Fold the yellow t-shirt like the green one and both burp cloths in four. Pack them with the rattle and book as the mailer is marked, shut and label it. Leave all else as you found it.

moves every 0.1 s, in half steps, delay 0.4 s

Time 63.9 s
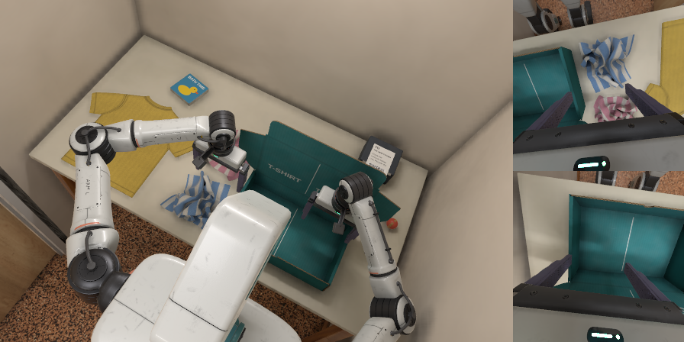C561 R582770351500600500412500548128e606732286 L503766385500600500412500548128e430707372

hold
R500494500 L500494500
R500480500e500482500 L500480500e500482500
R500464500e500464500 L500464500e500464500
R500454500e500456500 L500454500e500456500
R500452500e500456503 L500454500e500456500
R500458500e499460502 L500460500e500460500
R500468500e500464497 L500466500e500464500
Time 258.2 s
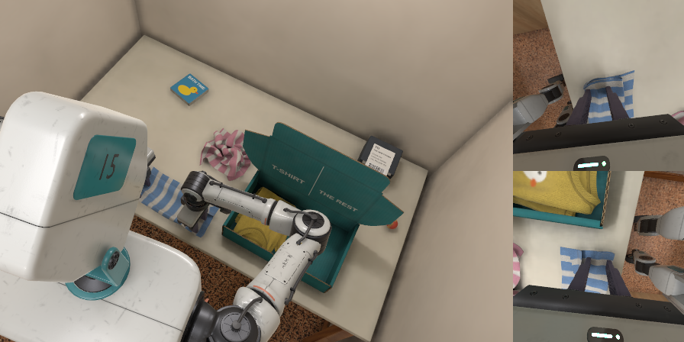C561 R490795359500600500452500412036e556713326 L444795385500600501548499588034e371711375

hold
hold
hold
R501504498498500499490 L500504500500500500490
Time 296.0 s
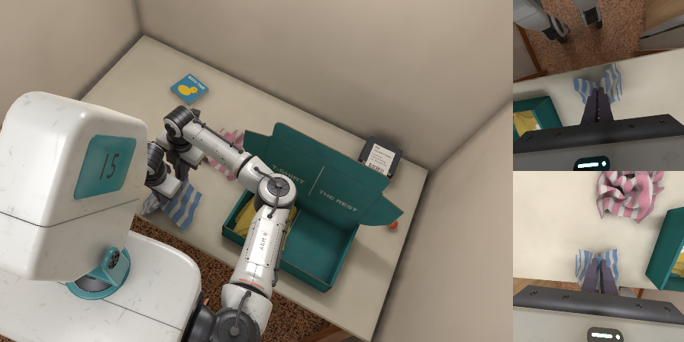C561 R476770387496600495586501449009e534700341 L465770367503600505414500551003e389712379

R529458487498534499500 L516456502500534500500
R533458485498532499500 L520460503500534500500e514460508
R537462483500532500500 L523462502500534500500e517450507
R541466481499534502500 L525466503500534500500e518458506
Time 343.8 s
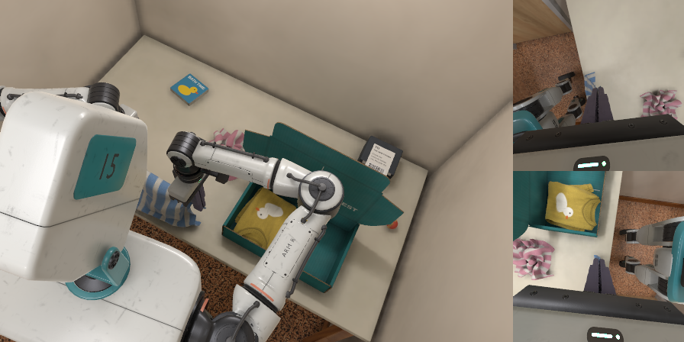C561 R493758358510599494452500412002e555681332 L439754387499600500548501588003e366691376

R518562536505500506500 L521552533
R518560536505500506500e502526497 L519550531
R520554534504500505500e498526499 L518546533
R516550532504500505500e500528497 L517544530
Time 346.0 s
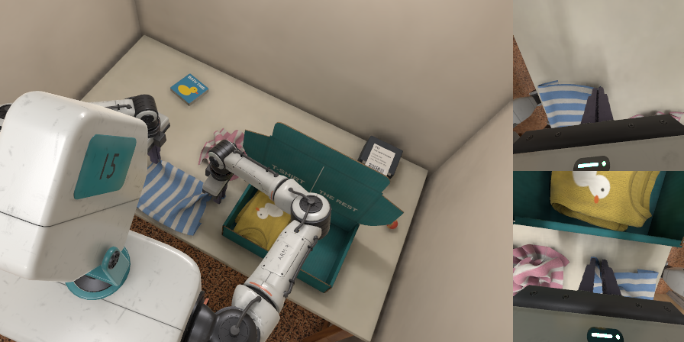C561 R505795382498600497452497412033e554702332 L452788409500600500548500588003e385706380

R508500516 L509500512
R510502517 L507500510
R510502517 L508500509
R508496516 L507500508
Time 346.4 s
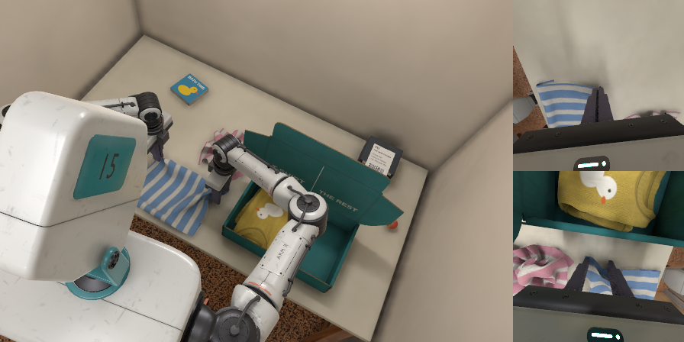C561 R506794384497600495452494412044e552703332 L454788411500600500548500588003e388706381

R506484509 L504500505
R502468501504500498500
R498452496509500494500
R496454495509500494500e515462496
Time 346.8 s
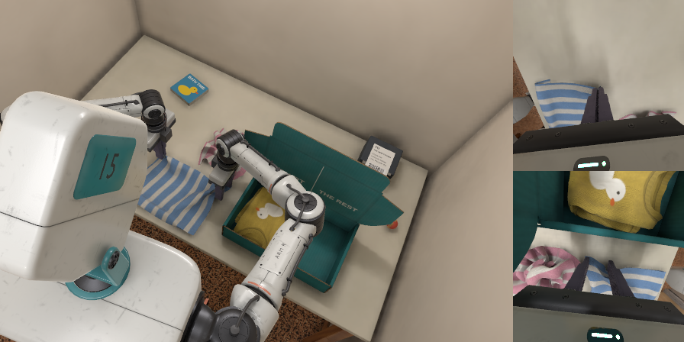C561 R508794387497600494452494412044e551703333 L456788413500600500548500588003e390706381

R498476496 L500500500
R500494500
R500500500500500500500
hold
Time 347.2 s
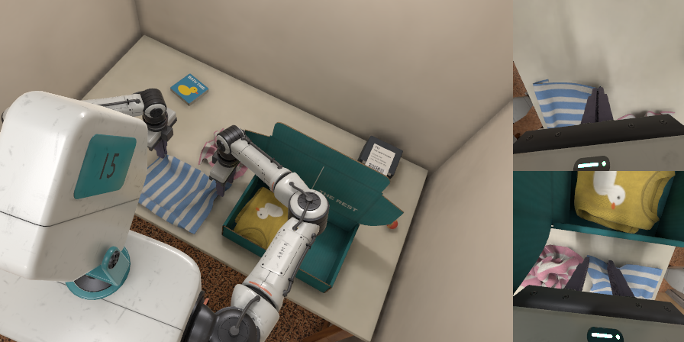C561 R508788388499600498452498412044e553699332 L457788414500600500548500588003e391706381

R500500500
R499510502500502500500
R496534505500506500500
R495548506500506500500
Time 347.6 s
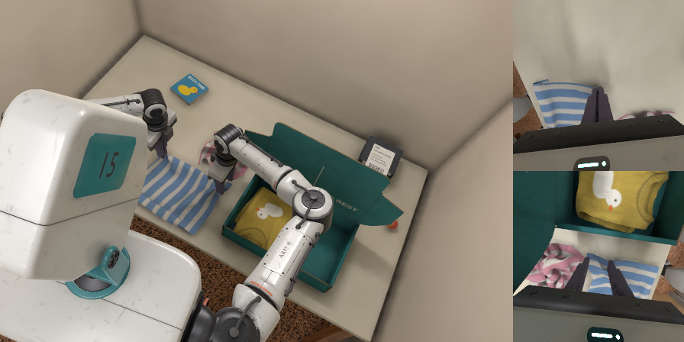C561 R508785388500600500452500412044e554696332 L457788414500600500548500588003e391706381

R496542505
R499528502
R502516501
R502508501
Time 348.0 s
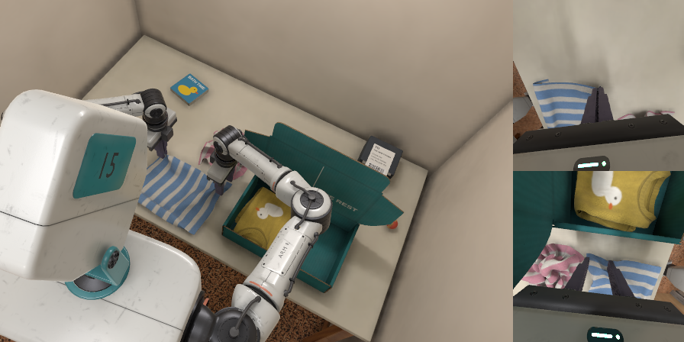C561 R507789388500600500450500413044e552700333 L457788414500600500548500588003e391706381

hold
R500502500500502500490
hold
R500502500500500500500
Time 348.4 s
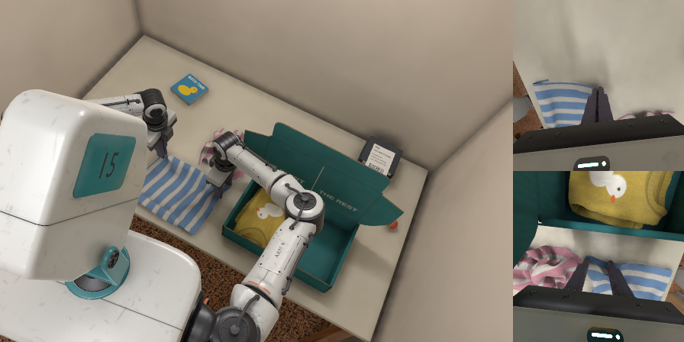C561 R507795389500600500449500414044e551702333 L457788414500600500548500588003e391706381

hold
hold
hold
hold
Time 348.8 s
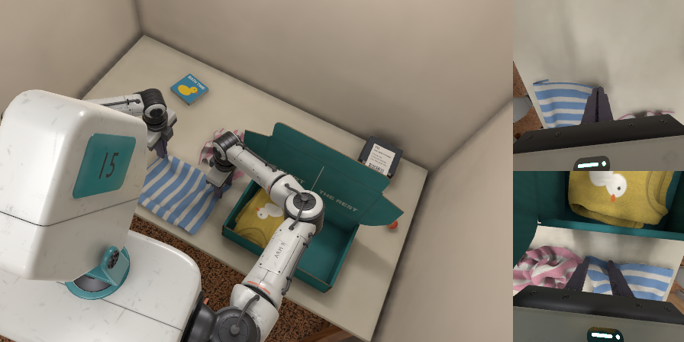C561 R507795389500600500449500414044e551702333 L456788414500600500548500588003e391706381

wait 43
R501502498500500500492
hold
hold
hold
R498502499
hold
hold
hold
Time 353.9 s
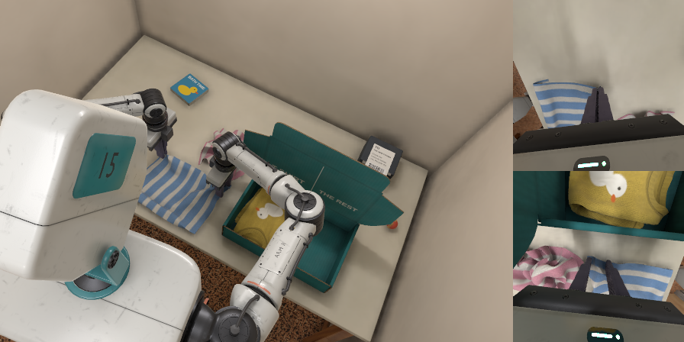C561 R507795389500600500449500414028e551702333 L456788414500600500548500588003e391706381

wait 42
R500502500500500500490
R500502497
R500502497500500500490
R498502499500500500493
R498502499500500500492
R498502496500500500492
